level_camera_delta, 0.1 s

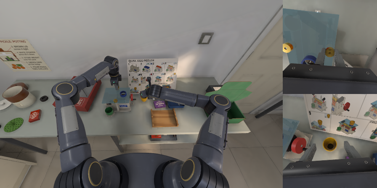R 32 638 544, -22 77 60, 94 0 34, 82. L -188 616 586, 0 100 0, -3 0 100, 25. Base. Camera 1559, 0 77 64, 100 0 0

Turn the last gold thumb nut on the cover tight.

R500500500 L500503501500505500475 B500500500
